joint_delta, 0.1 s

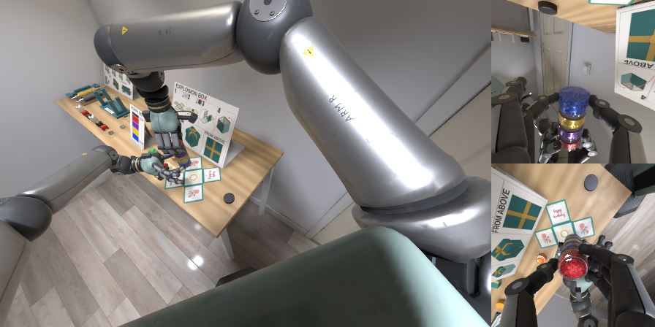R joints 118 -10 -119 63 -72 39 0, 587 73 257, 1 1 -100, -95 30 0, 42, tips 0 -31 144, 23 17 145, 0 29 147, -23 21 146. L joints 70 28 -91 45 -56 86 -75, 589 81 166, -27 -96 3, 96 -27 -1, 40, tips 0 31 144, 23 -78 145, 0 -27 146, -23 -78 145. Torso joints 784. Base. Camera 129 -22 655, 60 -20 -78, -32 -95 0

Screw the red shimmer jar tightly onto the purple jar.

R498497501498497496780485t500513497i500498499m500486497r500496499 L499500501500499500501485t500467486i500500500m500549473r500499500 T501 B500500500
